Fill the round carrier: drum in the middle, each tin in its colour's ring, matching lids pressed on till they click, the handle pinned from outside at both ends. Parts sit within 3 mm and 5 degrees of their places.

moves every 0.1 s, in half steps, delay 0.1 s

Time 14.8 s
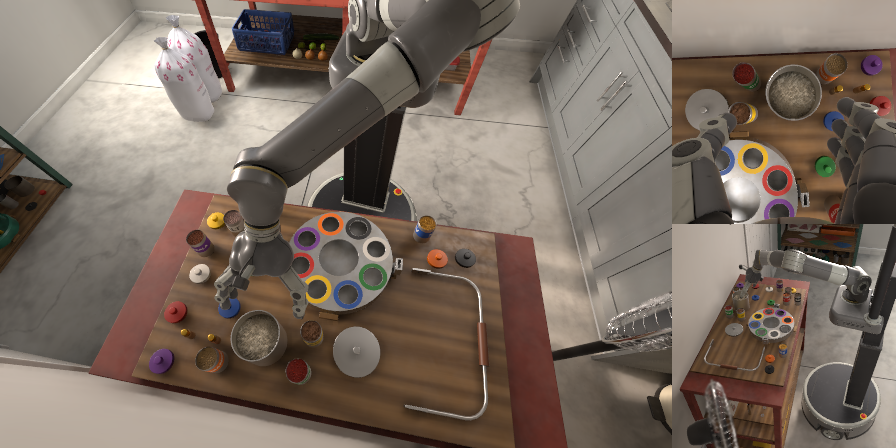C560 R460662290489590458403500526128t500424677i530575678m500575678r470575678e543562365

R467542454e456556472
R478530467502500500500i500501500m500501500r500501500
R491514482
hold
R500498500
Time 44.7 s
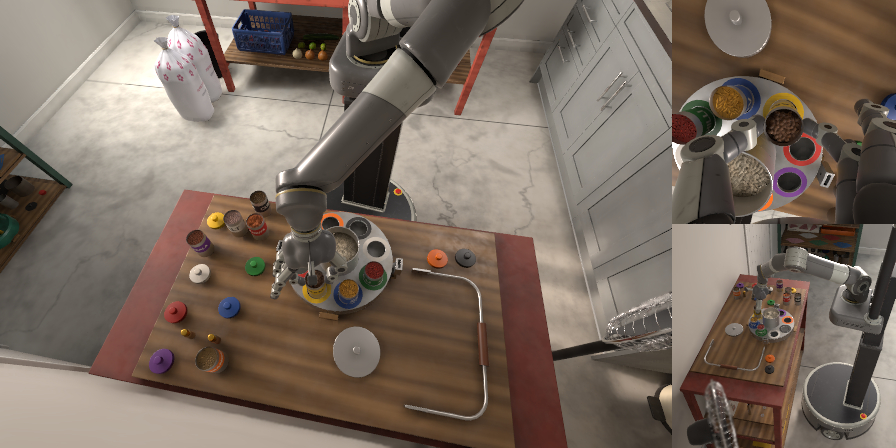C560 R486681313502598479400500491043t500465675i530596676m500531677r470594676e549554371

R498528500
R500516502
hold
hold
hold
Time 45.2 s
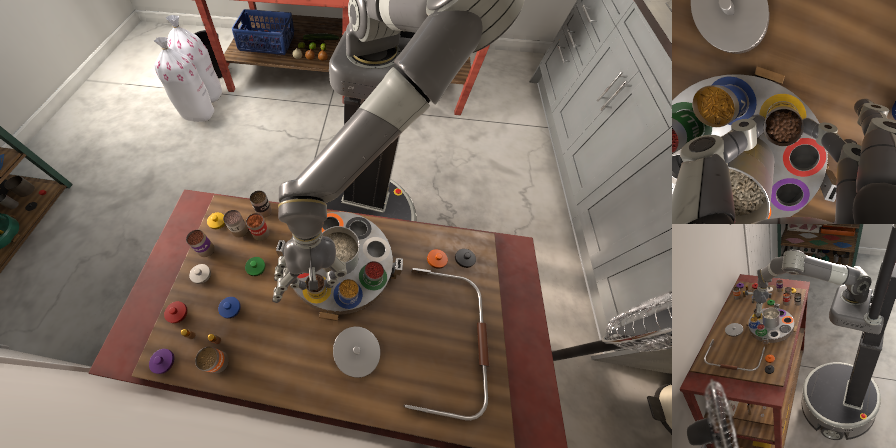C560 R486686313501598479400499491043t500465675i530596676m500531677r470594676e549556369

R500500500t500514496m500478493
Rt500501500m500499500
R500498500t500498500m500501500
R500494500t500497500m500502500
R500476500t500497500m500503500
R498458500t500500499m500499500
R492456494t500492500i500511494m500509500r500511494e501482510
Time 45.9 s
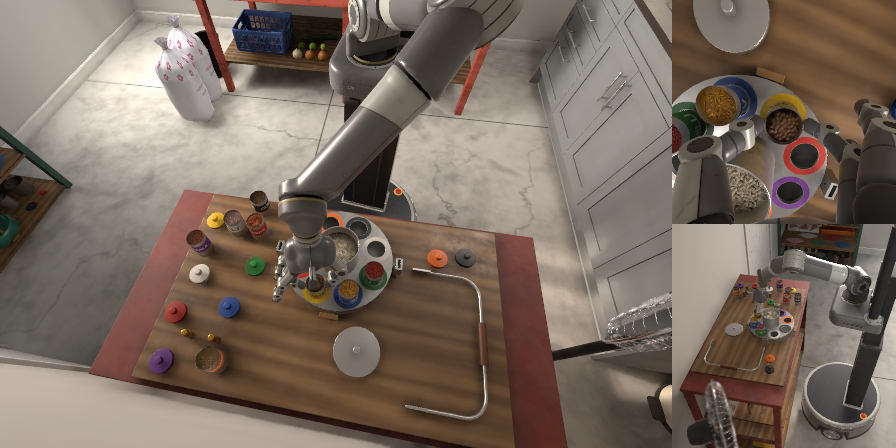C560 R486681313502598479400500491050t500462675i530596676m500535678r470594676e549553371

R479464485498500498500t500492500i500517490m500510500r500517491e492490502
R456476470494500498500t500492501i500517490r500517491
R434484458492500498500i500516489r500519488
R421490448490500499500i500513490r500514490
R417492443488500499500i500510492r500510492
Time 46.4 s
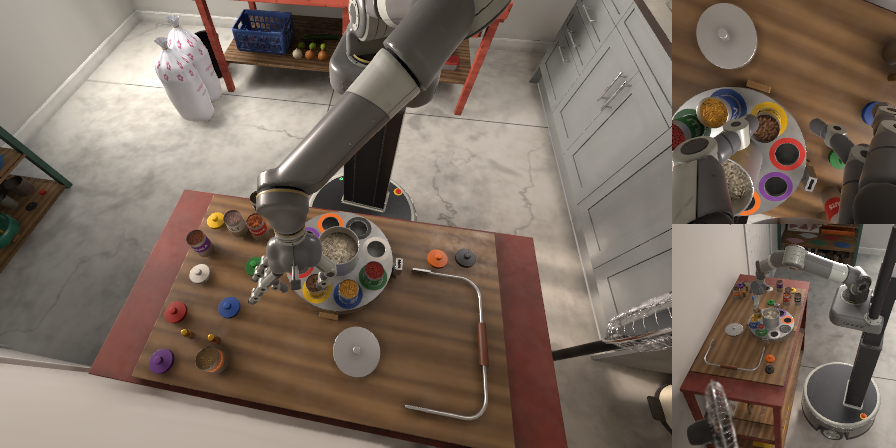C560 R472675304503596474400500491068t500454676i530618662m500545678r470620662e539554368

R417496441486500499500t500499500i500506495
R415498443486500501500r500503497e429536480
R415500443486500499500i500501499e429542482
R415502441486500499500
R415504441486500501500r500503497
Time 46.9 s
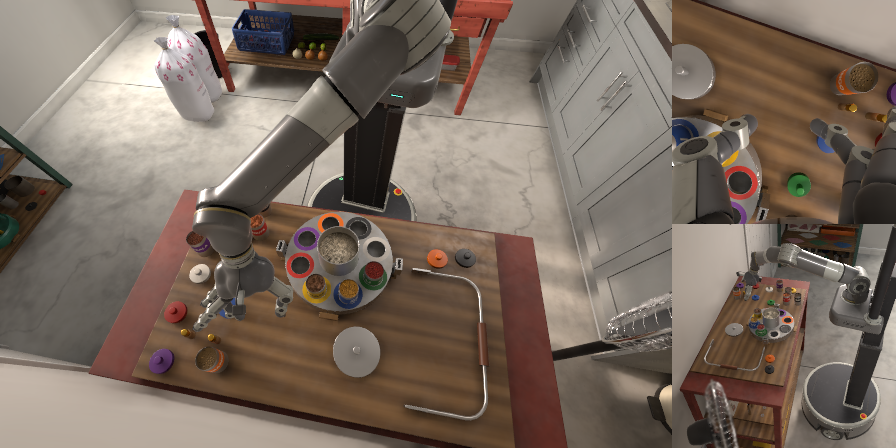C560 R449674287504593463400501490068t500453676i530624657m500545678r470622660e518565363

R415506443484502501500
R421510444484502499500
R425516448486500499500
R442518457490500501500
R460516470492502500500
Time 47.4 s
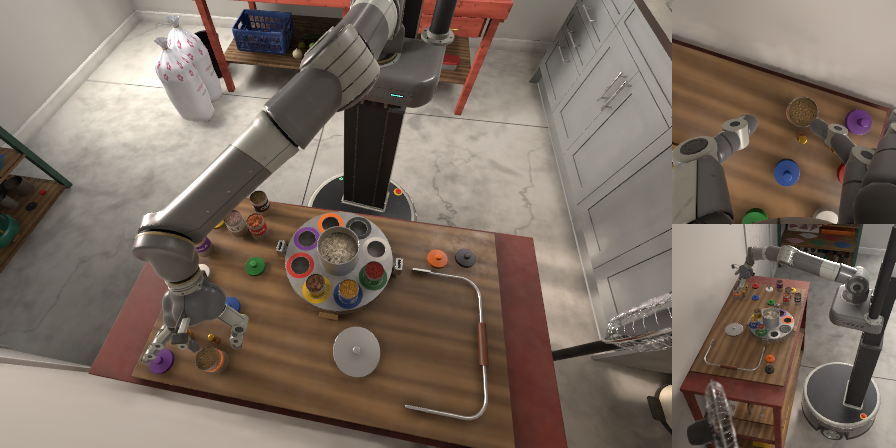C560 R429677273505589455400501490069t500453676i530624657m500545678r470622660e496581363

R481508485
hold
hold
R502500498498500500500
R500502498t500504500m500496500r500503497
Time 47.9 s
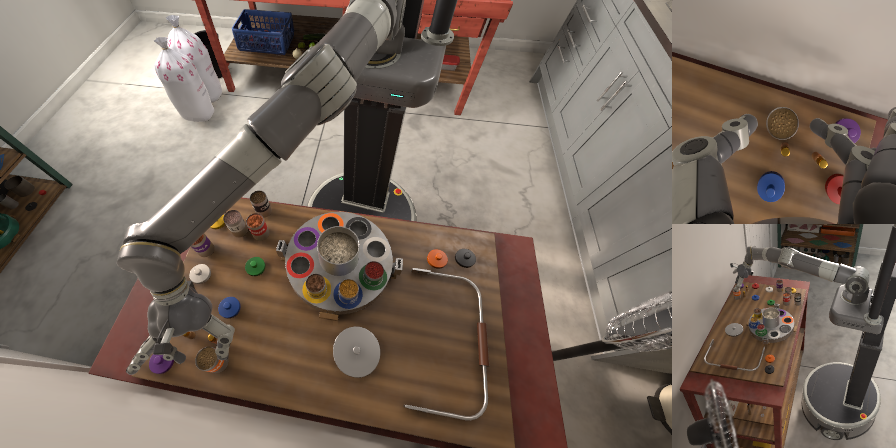C560 R425679270504588452400500491069t500453676i530624657m500545678r470622659e493584363

R500518500t500505500m500495500
R500534500e500526498
R500540498498500500500t500507499i500498502m500490499r500502498
R502536496t500502500i500500499m500499500r500503497
R500520500r500505496
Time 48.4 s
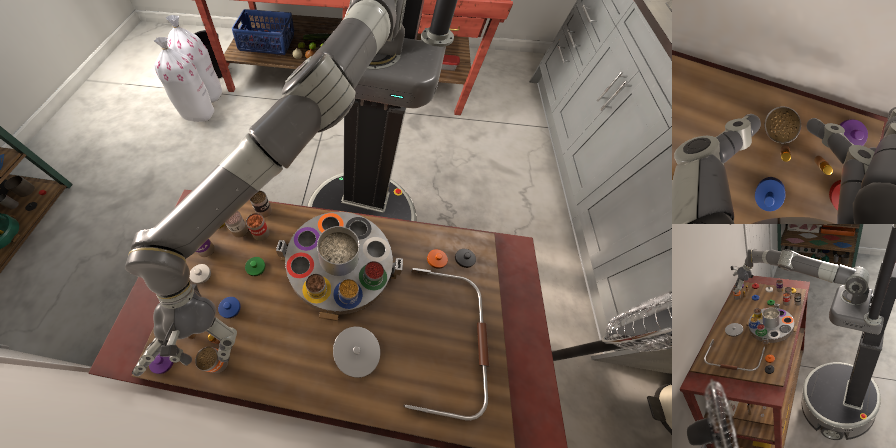C560 R425686270505587451400500491055t500459676i530624658m500537677r470621660e492589363

Ri500501499m500503501
Rt500499500r500504496
Rt500504500m500496500r500501499
Rt500512500m500488500
Rm500488500
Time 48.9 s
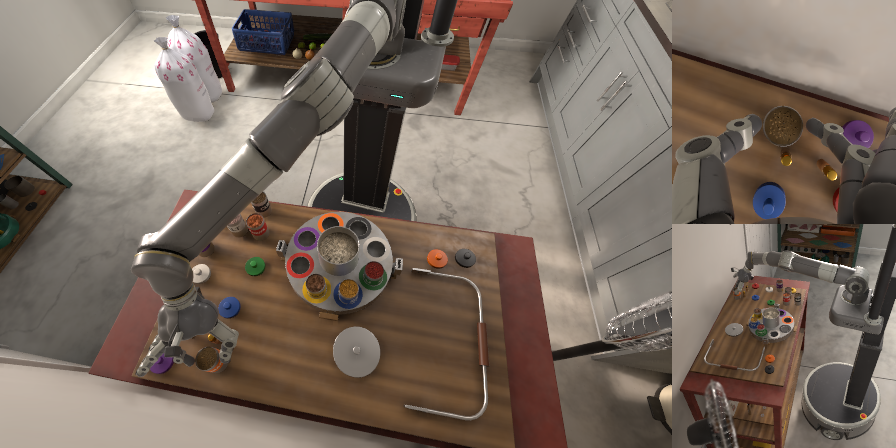C560 R425687270505587451400500491055t500460676i530625657m500538678r470625657e492590363

R500500500t500502499m500497499
Rt500509497i500496504m500483494r500496504
Rt500520493i500493506m500467487r500493506
R500498500t500527490i500493506m500460483r500493506
R504484502500498500500t500526491i500492506m500462484r500492506
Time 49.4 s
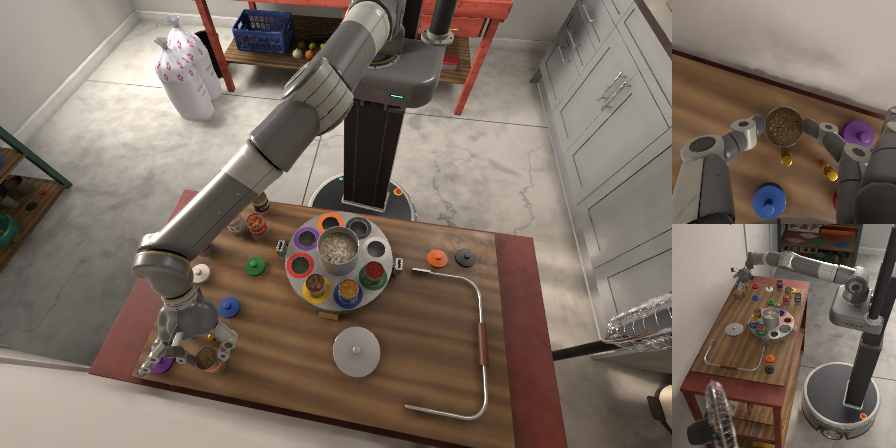C560 R425688270505587451400500491044t500465675i530620661m500532677r470620661e492590363

R512470503t500528491i500492506m500460484r500492506
R533464514498494500500i500492506r500492506
R556468529498488500500i500492505r500492505
R567474548500484500500i500492505m500459483r500492505
R570480568502482500500t500526491i500493504r500492505e550422507
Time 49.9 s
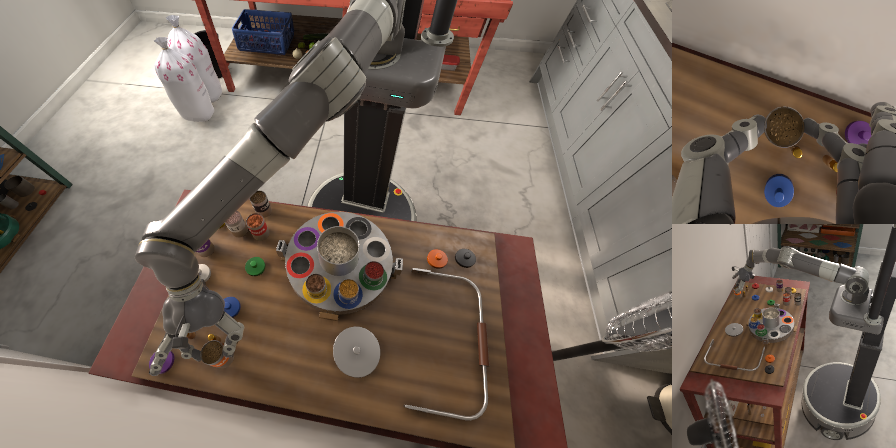C560 R434680274508586450401500484043t500467675i530608670m500532677r470609669e501574363

R561484583502484500500i500492504r500492505e541426512
R551486589502484498500e527430519
R545488594504484498500i500494503r500497502
R543488596504486498500i500494503r500499500
R547488595504484498500
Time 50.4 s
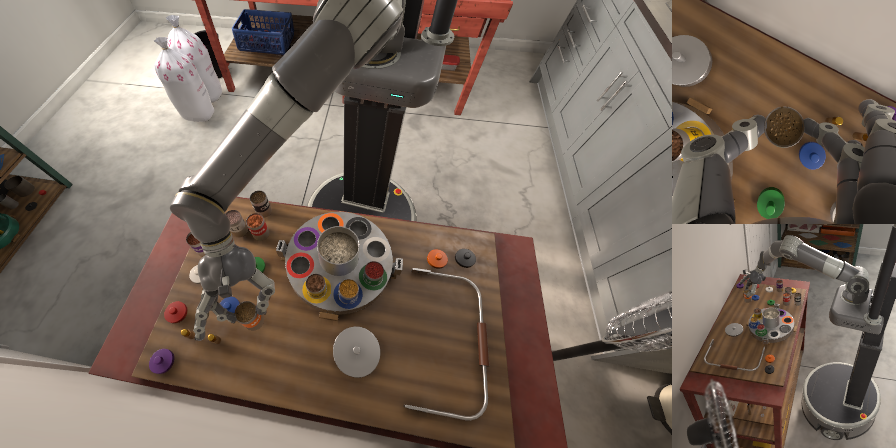C560 R450676298514587452405499470043t500466675i530599675m500532677r470600675e509554368

R551490593504484500500
R549490591502484500500r500498501e514450529
R549492591502484498500r500497501e512454529
R549494593504484498500
R549494593504484500500
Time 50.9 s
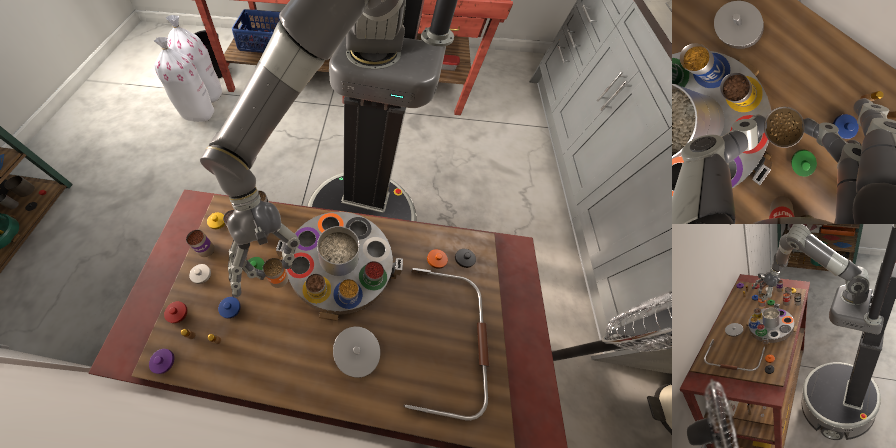C560 R464674324520587455410499457043t500466675i530595676m500532677r470597675e512539377

R549496593504484500500r500498501
R551498591502484498500
R555500587502484498500e503470526
R561502583502484498500e509474524
R568506576502484500500
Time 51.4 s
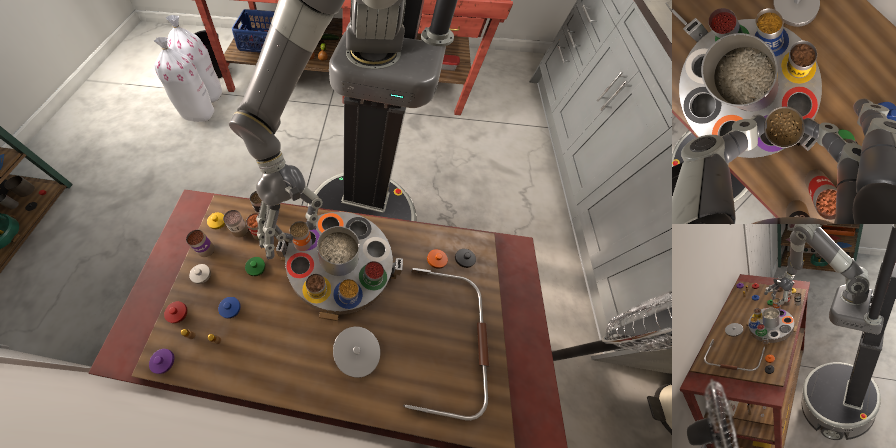C560 R478673349526587459417499444043t500466675i530595676m500532677r470595676e514529386

R568510566502484500500
R557512549502488498500
R540512532502492498500
R519506515
hold
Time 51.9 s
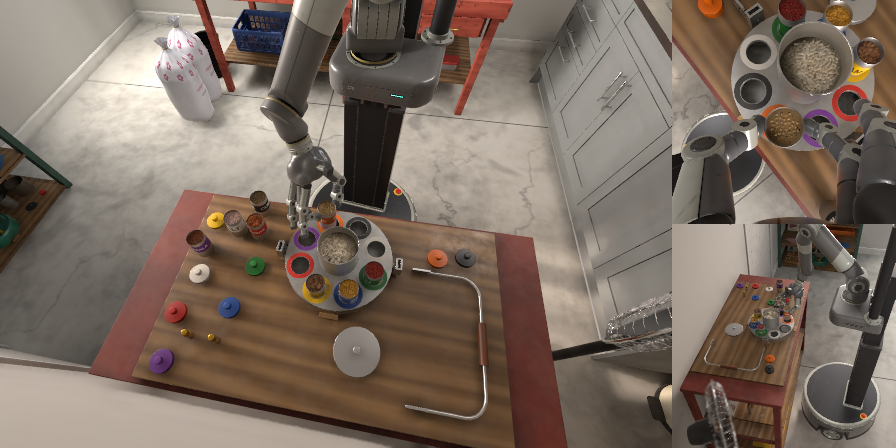C560 R493676363531588463423499436043t500466675i530595676m500532677r470595676e515526389

R500500500
R500500500
hold
hold
R500510500
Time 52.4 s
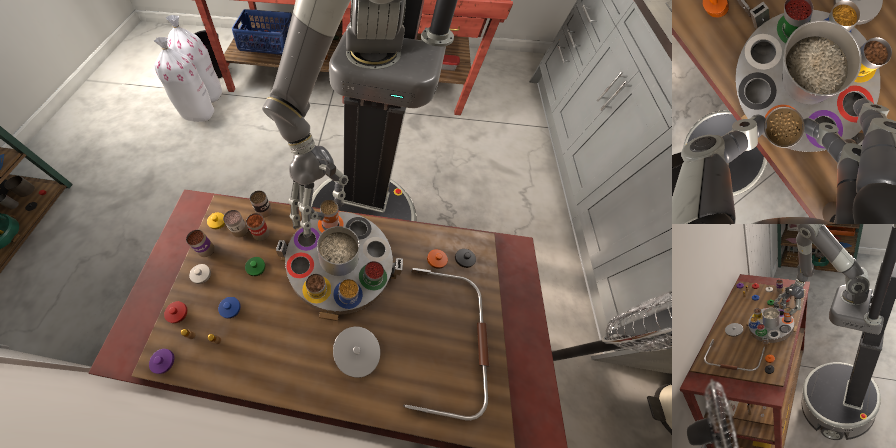C560 R494676363531588463423500436043t500466675i530595676m500532677r470595676e515526389

R500522500
R500534500
R498538500
R500536502
R500528502
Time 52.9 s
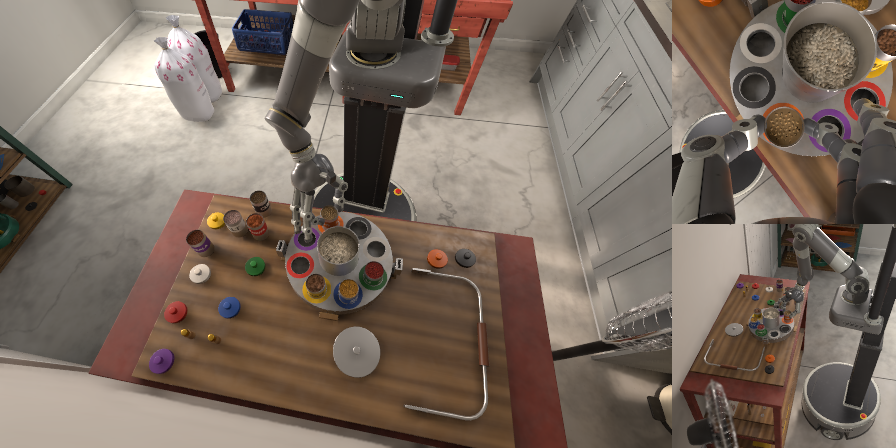C560 R494684363531588463424500436043t500466675i530595676m500532677r470595676e512534381

R498516500
R500504500
hold
hold
Rt500520494m500468489
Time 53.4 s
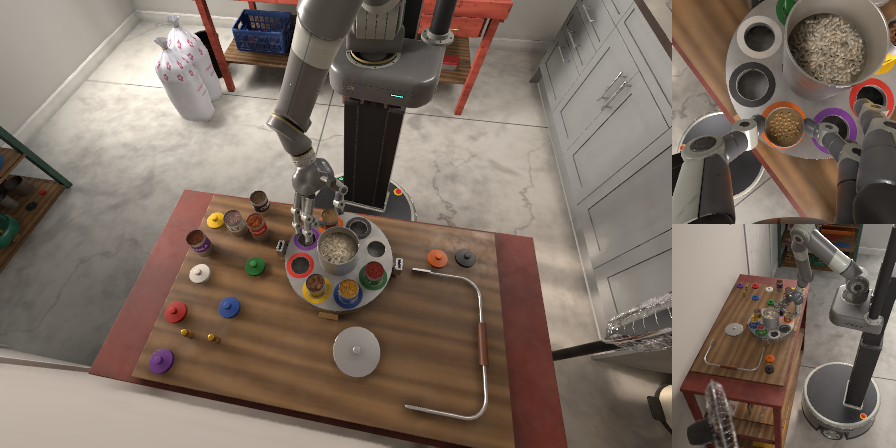C560 R494686363531588463423500436043t500466675i530595676m500532677r470595676e512536380

R500498500t500507498m500488497
Rt500499500m500501500
R500494500
R500474500t500498500m500501500
R498456500t500497500m500501500
R488454501500498500500t500492500i500507497m500507500r500507497
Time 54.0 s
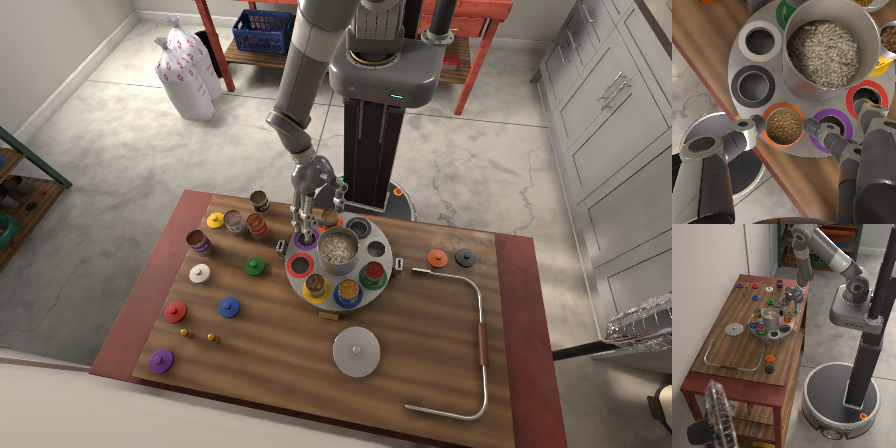C560 R493681363531588463423500436048t500464675i530595676m500535678r470595676e513531384

R472464500502498502500t500489500i500517491m500510500r500517491
R444476493504496504500i500519489r500519489e494492508
R417484491506496504500i500515490r500516490
R401492492508496506500i500512491r500512491
R395496490508496508500i500511491r500510492
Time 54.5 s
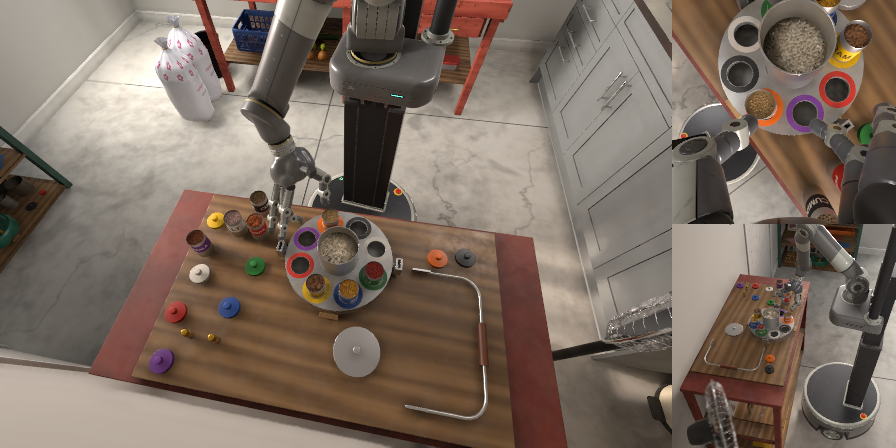C560 R473675361528591469426500433068t500453675i530618663m500544678r470618663e509529386

R393500492508494508500t500499501r500508493
R395504492508494508500e464538474
R397510494508496508500i500502498e464544474
R406514495506496508500e463542478
R424516498504498508500i500501499
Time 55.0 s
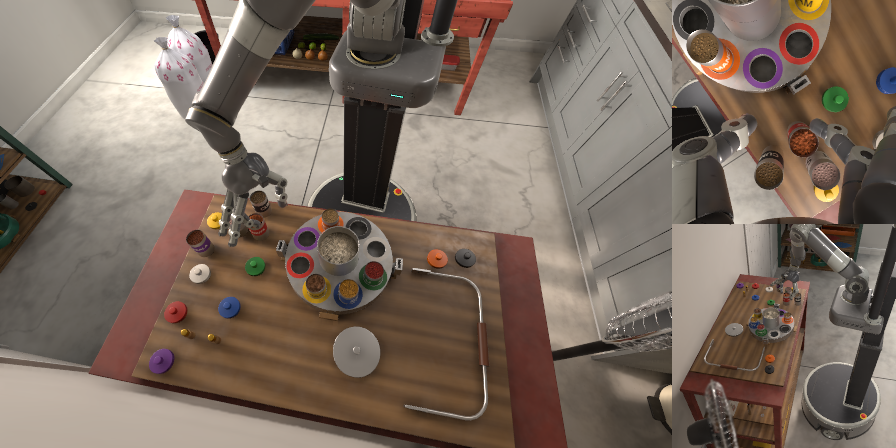C560 R445677360524594477429501429069t500453676i530624657m500545678r470624657e498540380

R448514501502498506500
R476508501
R494502500500500502500
hold
hold
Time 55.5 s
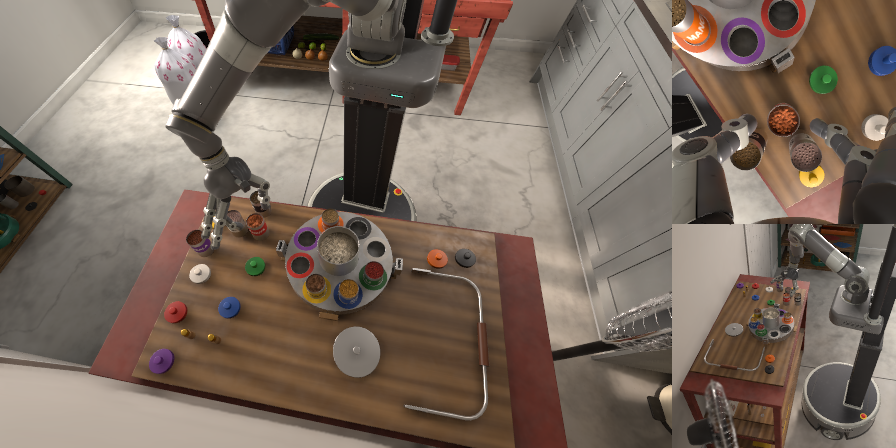C560 R440679360522595478430500429069t500453676i530624657m500545678r470625657e495544379

hold
R500518500t500504500m500496500
R500536500t500505500m500495500
R500542498t500505500
R498536498500500502500t500507499i500498502m500490499r500498502
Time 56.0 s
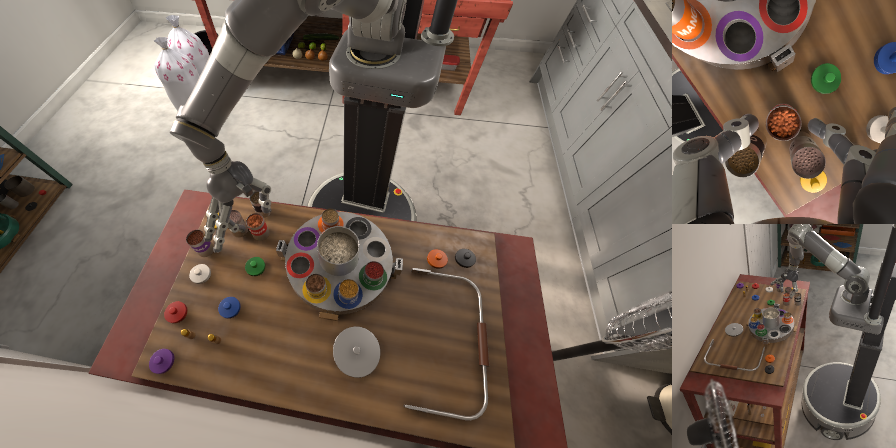C560 R440685359523595478430500429062t500456676i530624657m500541678r470625657e492548377

R500520502t500502500i500501500m500499500r500500499
Rr500500499
Rr500501499
Rt500504500m500496500
Rt500512500m500489500
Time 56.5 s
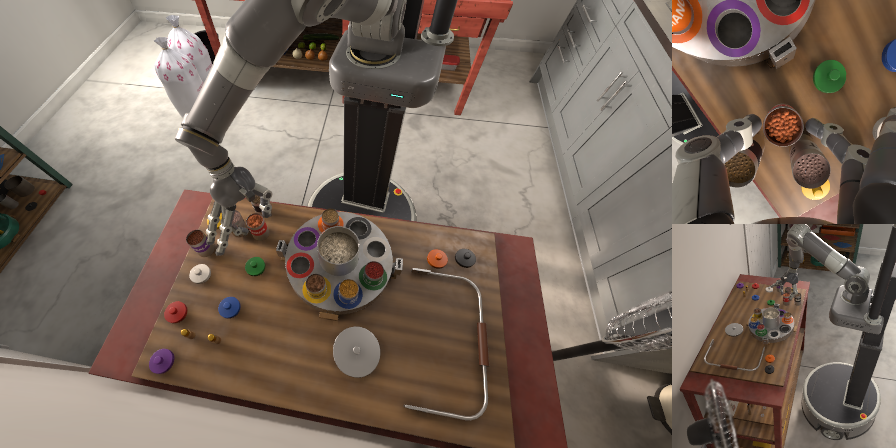C560 R440687360522595478430500429054t500460676i530624658m500537678r470625657e492549376

Rt500512500m500489500
Rt500502500m500497500
Rt500510497i500498502m500483495r500495504
Rt500520493i500495505m500467488r500493506
R500496498t500527490i500491507m500460483r500493506
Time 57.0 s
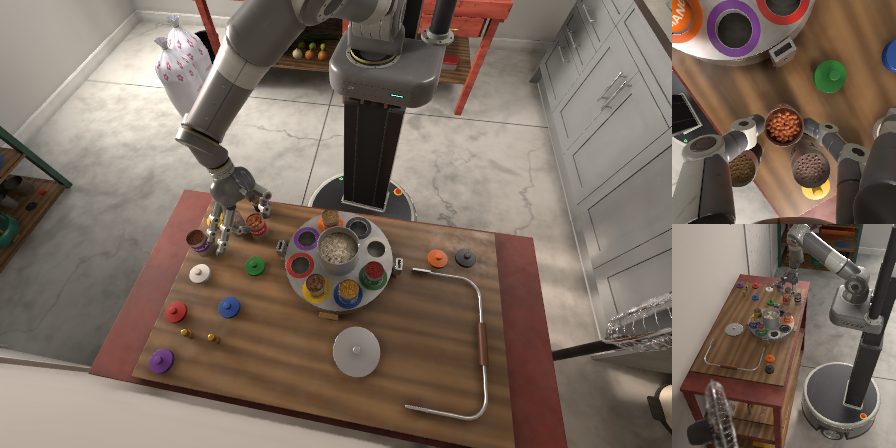C560 R440688360522595478430500429044t500465676i530622660m500532678r470621660e492549376

R502478498i500491507r500492506
R508458494t500528490i500492506m500458482r500492506
R523440477i500492505r500492506e542464508
R540432460i500492505r500492505
R559440447i500492505r500492505
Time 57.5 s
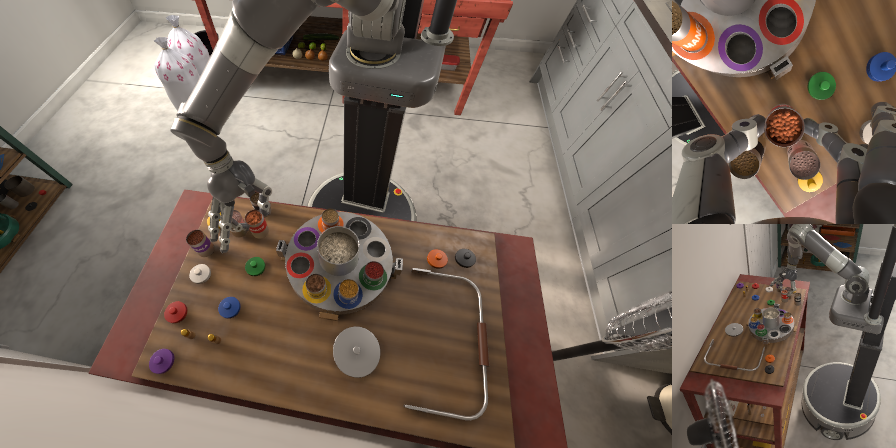C560 R447674353521595478430499429043t500466675i530607670m500532678r470608669e501541379

R567454440i500492505r500492505
R573474436i500492504r500492505
R576492434e562498491
R575512436e555512483
R567526442i500496502e541520482
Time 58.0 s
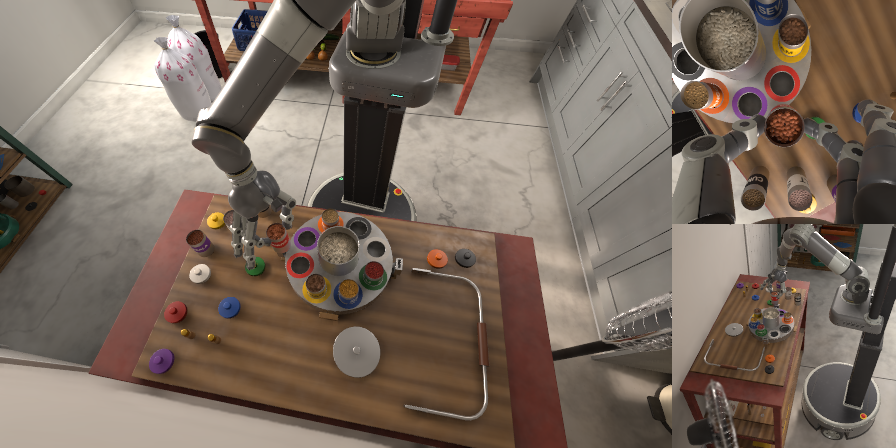C560 R465670337521595479430500429043t500466675i530598675m500532678r470600675e518537378

R550530457e527522482
R532524470
R517514485
hold
hold
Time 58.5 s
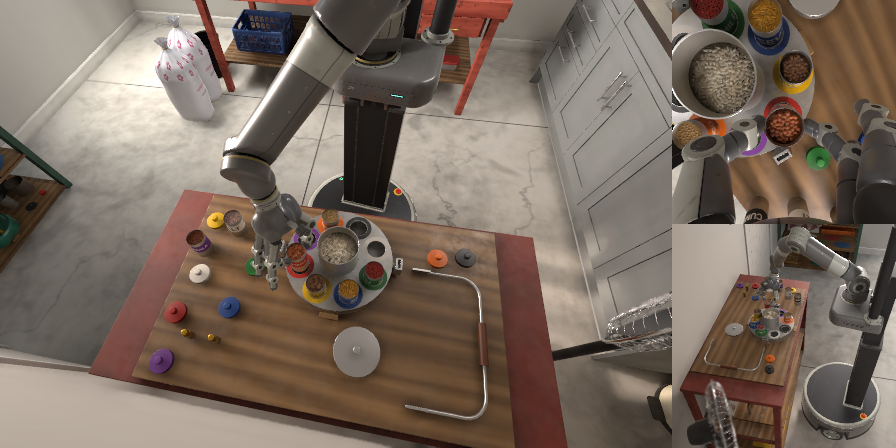C560 R473676330521595479430500429043t500466675i530595676m500532678r470599675e523541375

hold
R500510502
R500522502
R500532502
R500538500
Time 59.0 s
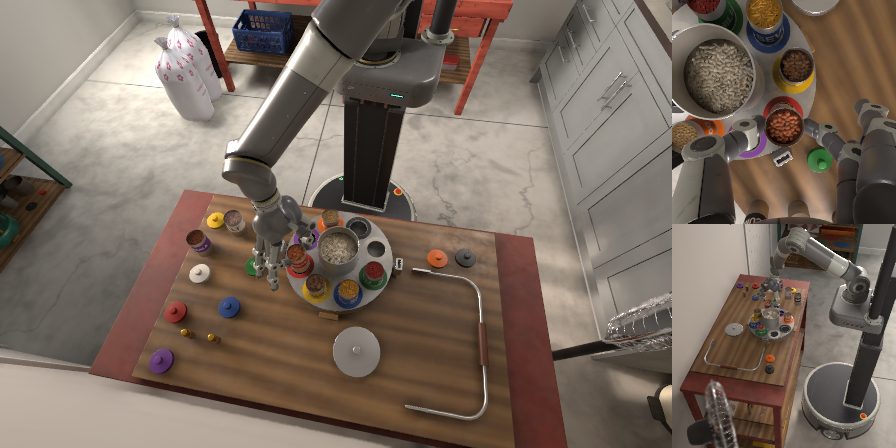C560 R473680330522595478430500429043t500466675i530595676m500532678r470599675e522543373

R500536500
R500530500
R500516502
hold
hold
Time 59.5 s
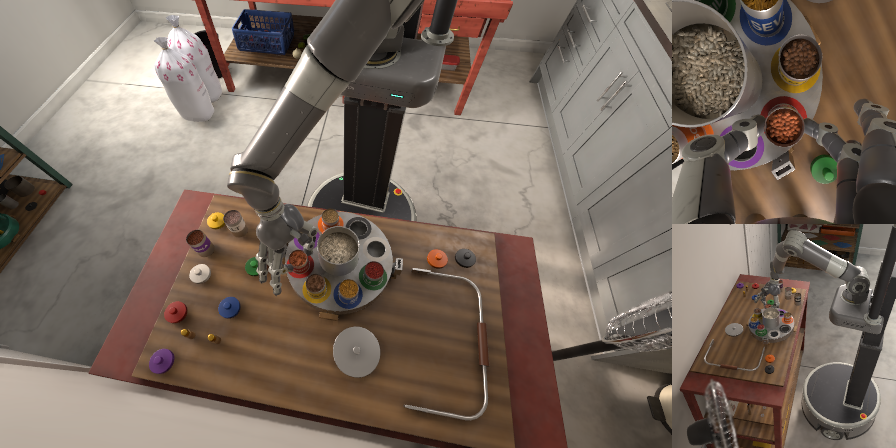C560 R473686330522595478430500429043t500466675i530595676m500532678r470599675e520547371

hold
Rt500514496m500477493
R500498500t500501500m500499500
R500496500t500498500m500501500
R500492500t500499500
R500476500t500499500m500500499
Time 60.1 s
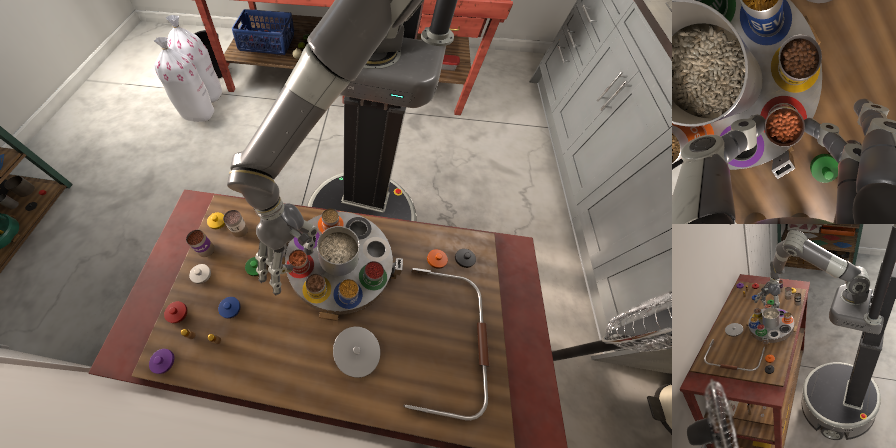C560 R473686330522595478430500429048t500464676i530595676m500535678r470599675e520547371

R498458500t500498500m500502500
R490456503500502498500t500488500i500513493m500511500r500511493e507478514
R476466507500506498500t500489500i500519489r500518488
R449480511500512500500i500523486m500508500r500519487
R423488518500518500500i500516489r500515489
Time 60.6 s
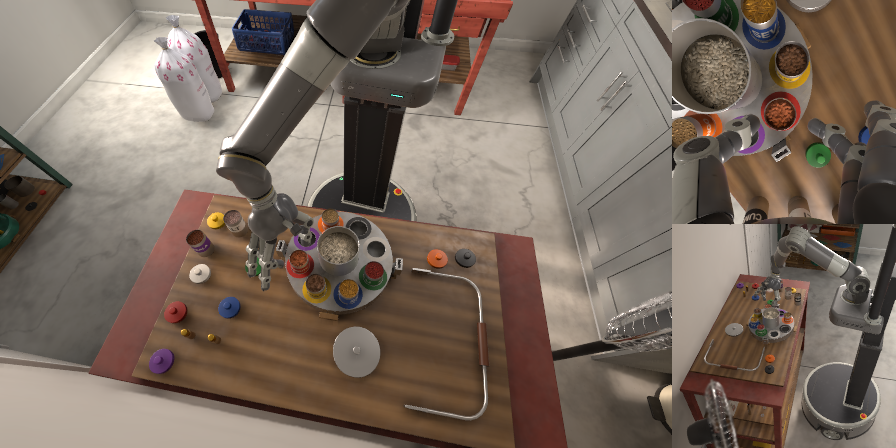C560 R467676331521595477426499433067t500454676i530612667m500544678r470614665e519542374

R407492521500522500500i500511491r500510492
R401494524500524500500i500506494e450520495
R399494524500524500500i500504496e448524495
R399496524500524500500e446524497
R399498522500526500500i500502499r500501499e444526499
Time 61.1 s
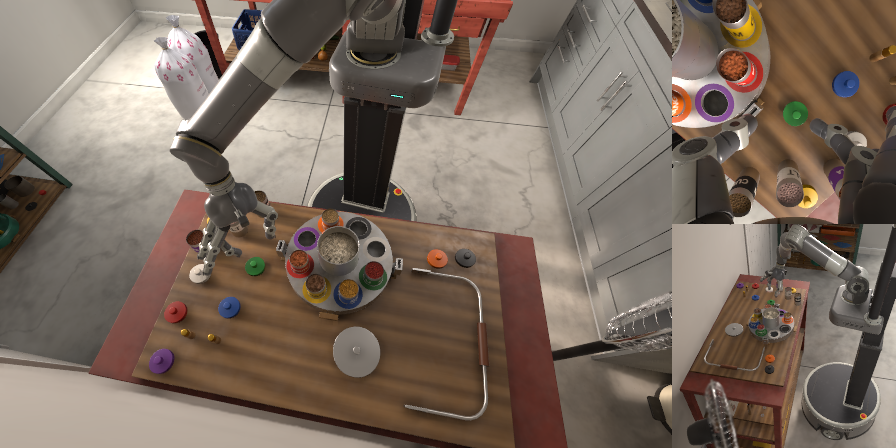C560 R440674338515595473413500451069t500453676i530624657m500545678r470624658e505547373

R399498522500524500500e444528499
R399500524500524502500e444530501
R401504526498524502500e444532503
R403508523498524502500
R409514521500522502500
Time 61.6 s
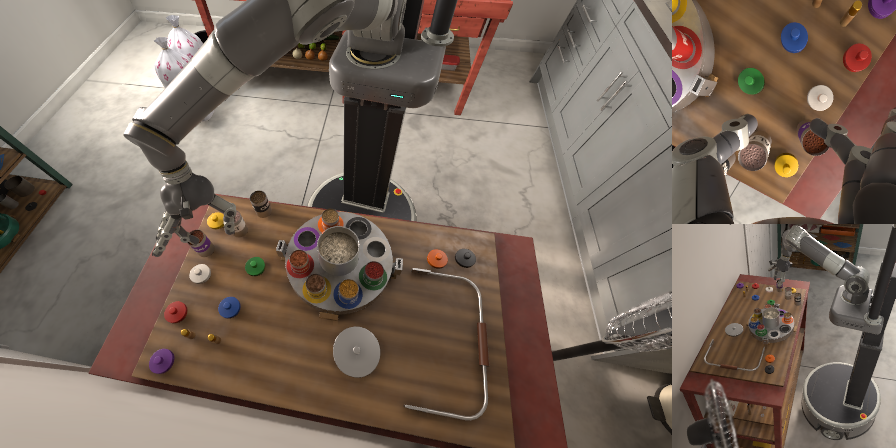C560 R412675344509595470404500472069t500453676i530625657m500545678r470624657e488556374

R433518518500518500500
R457518512498512500500
R478510507498506502500
hold
hold
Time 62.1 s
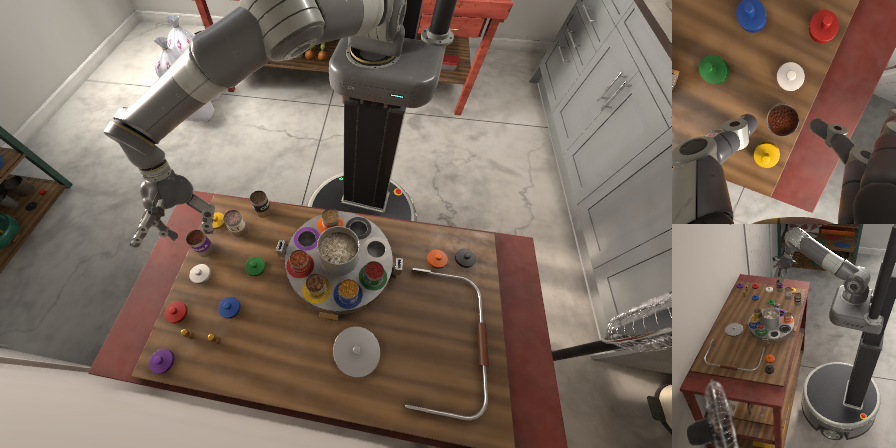C560 R400679347506595470402501482069t500453676i530625657m500545678r470624657e481562375

hold
R500518498t500504500m500496500
R500538498t500505500m500495500
R500542498t500501500m500499500
R500534498t500508499i500498502m500489498r500497502e501526490
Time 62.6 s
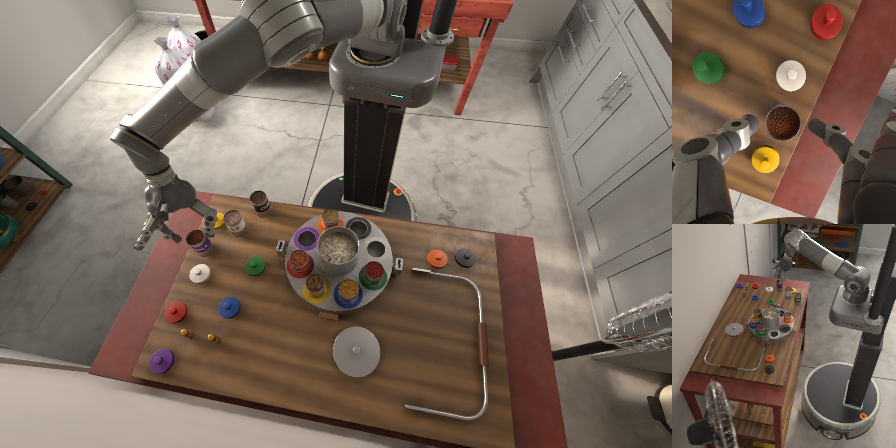C560 R400685346506595470402500482062t500456676i530625657m500541678r470624657e479566374

R502518500t500502500i500499500m500498500r500501500e504516492
R502506500500500502500t500508499i500498501m500489498r500498502e502502498
Rt500499500i500502498m500503501r500502499
R500500500t500503501i500504496m500498501
Rt500510501m500492502r500501499
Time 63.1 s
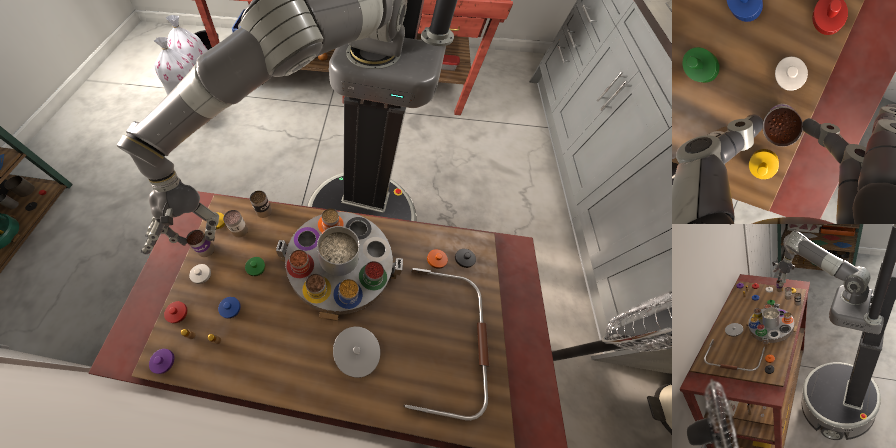C560 R401687346505595470402500482053t500460675i530621661m500536678r470625657e480568373

Ri500504496
Rt500501499m500498499
Rt500509496i500502498m500483493r500496503
Rt500520493i500498501m500467486r500493506
R500496500t500526491i500495504m500461483r500492506
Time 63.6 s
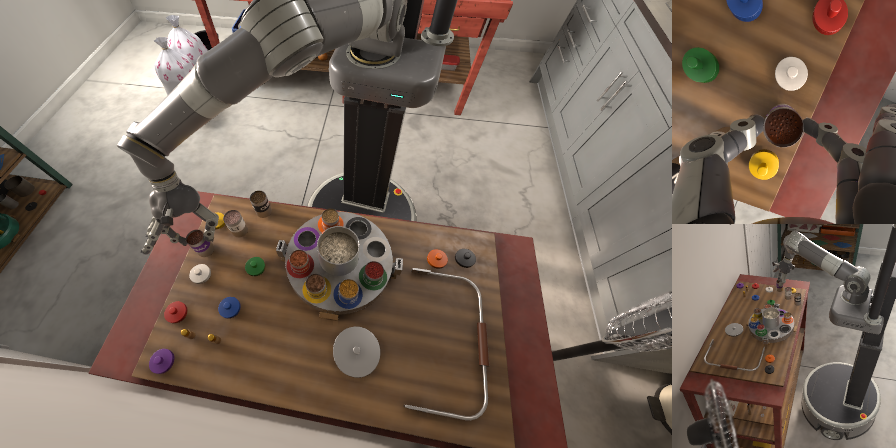C560 R401688346505595470402500482044t500464675i530618663m500531677r470621660e480568373

R504484500t500526491i500494505m500463485r500492506
R510470499500502500500t500529491i500496503m500461484r500492506
R534466500t500528491i500497502r500492505
R558468501500504500500i500497502r500492505
R578468500500506500500i500497502r500492505
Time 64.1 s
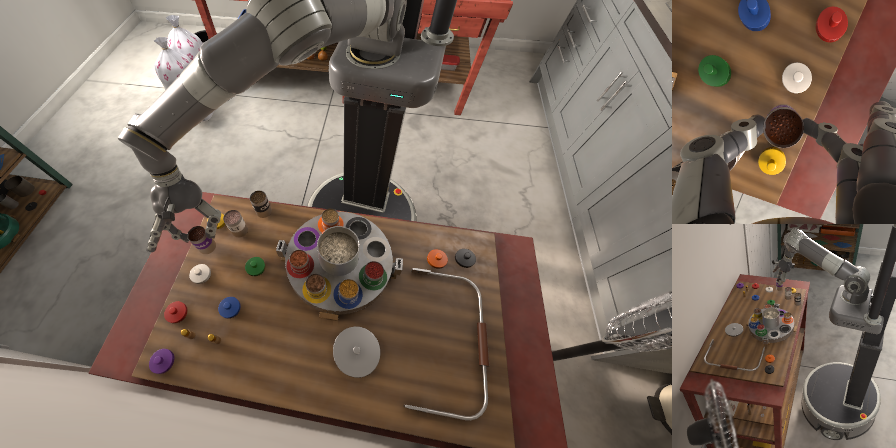C560 R408681346504595469401499484043t500465675i530610669m500531677r470609669e487560373

R592470499500506498500i500497502r500492505e576450494
R598474500500504498500r500492505e580452498
R598474502500504500500r500491504e580450503
R597476507500506498500
R599478508502506498500
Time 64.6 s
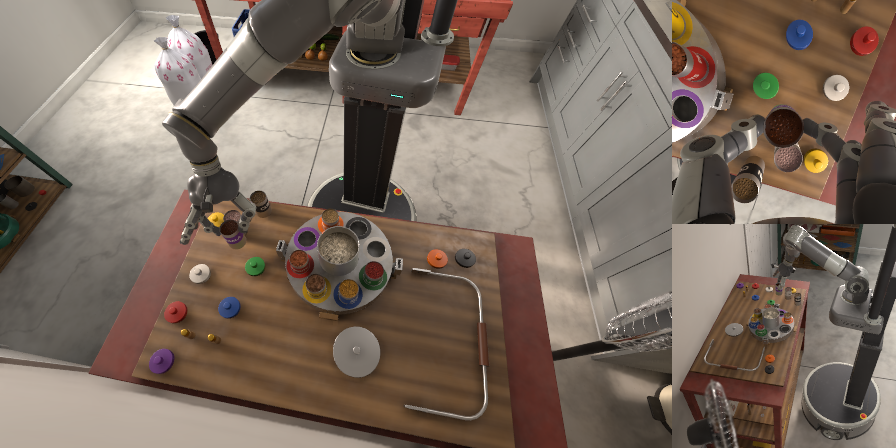C560 R434673347503595468401499490043t500465675i530607671m500531677r470596675e509545374

R597480509502506498500
R599482508502506498500
R599488510502504498500e579468524
R599496508500506500500
R595512507500506500500
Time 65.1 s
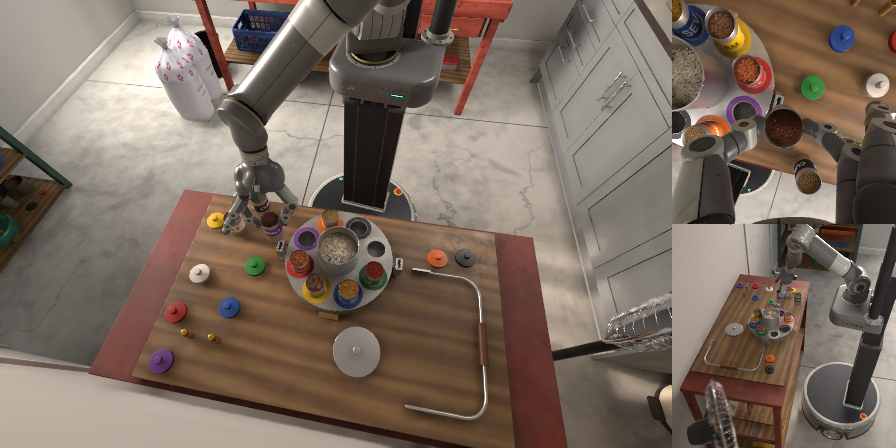C560 R462670350501595468400499496043t500465675i530607671m500531677r470595676e531534380

R585524507502504498500
R562528505502504498500
R542524504
R522512503
hold
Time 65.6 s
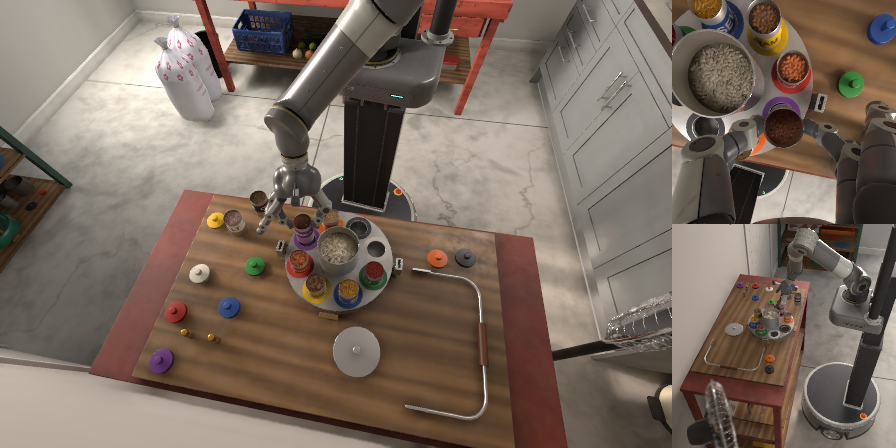C560 R477675351500595469400500499043t500465675i530607671m500531677r470595676e540534382

hold
R498512500
R500524500
R500534500500502500500
R498538498
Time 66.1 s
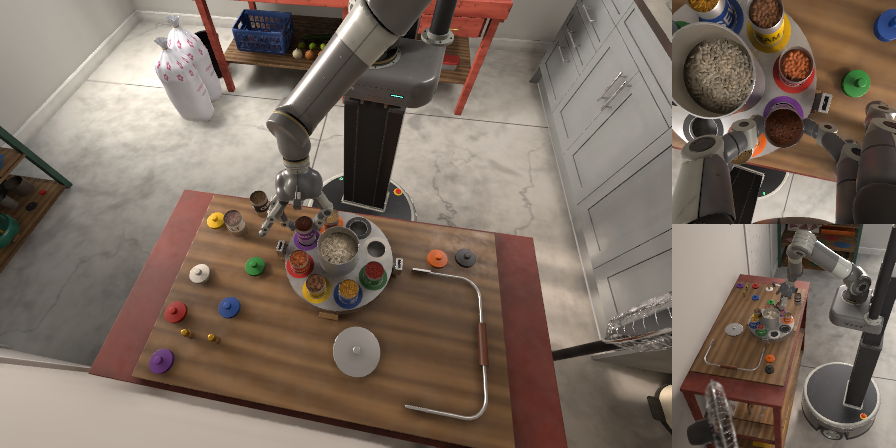C560 R477681351500595469400500500043t500465675i530607671m500531677r470595676e540538378

R500536500500500500500
R500528500
R500514500
hold
hold
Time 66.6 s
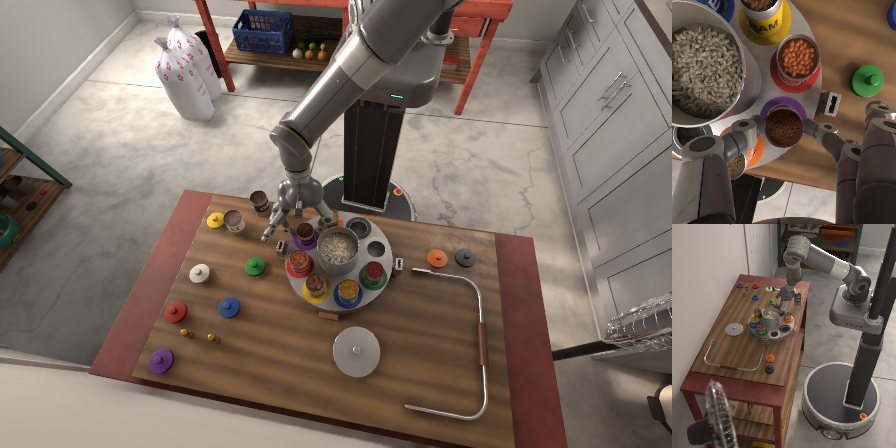C560 R477686351500595469400500500043t500465675i530607671m500531677r470595676e539544374

Rt500521494m500469489r500499501
Rt500507498m500489497r500499500
R500498500t500499500m500501500r500500499
R500494500r500501500
R500474500t500498500m500501500r500501500
R498454502t500497500m500501500e510464528
